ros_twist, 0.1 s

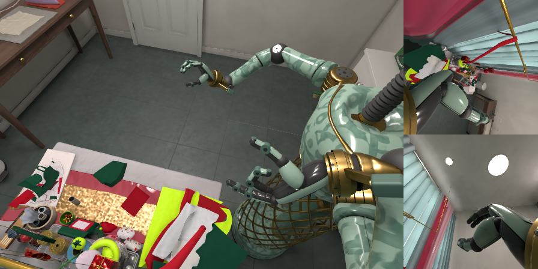R 556 -140 1202, 64 77 0, 36 -30 88, 36, tips 13 15 104, 18 64 105, 4 64 105. L 340 257 1421, 97 -22 11, -21 -47 86, 49, tips 12 3 104, 13 -81 105, 5 -36 62. Camera 375 415 1722, 11 -54 -83, -97 -25 3

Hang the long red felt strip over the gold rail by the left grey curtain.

finished: true
